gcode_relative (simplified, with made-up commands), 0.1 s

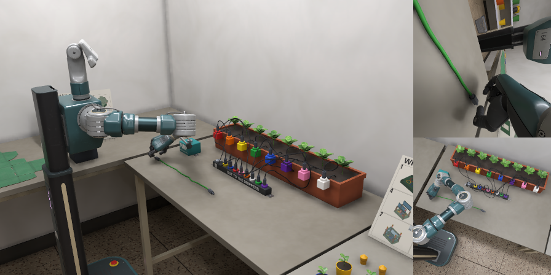R 399 45 25, -6 62 -78, -100 -8 1, 16, tips 17 25 106, 17 69 108, 7 43 74, -10 40 66, -21 39 60. Base. Camera -429 -1710 836, 51 78 -35, 83 -56 -4

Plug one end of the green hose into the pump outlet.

G91 G1 X0.0 Y-0.8 Z-6.1 A1.0 B0.3 C0.0 S16.4
